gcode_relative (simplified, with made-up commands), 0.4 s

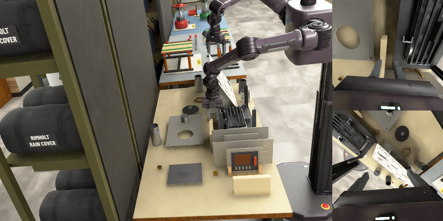R 491 -301 389, 0 0 -100, 74 -67 0, 110. L 547 89 147, 0 12 -99, -100 3 0, 33. Base. Camera 578 1607 1061, 13 -87 -48, -99 -7 -14

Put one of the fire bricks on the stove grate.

T1 G91 G1 X-0.2 Y-0.4 Z0.0
T2 G91 G1 X13.0 Y10.7 Z-15.2 A1.1 B0.1 C0.1 S32.7
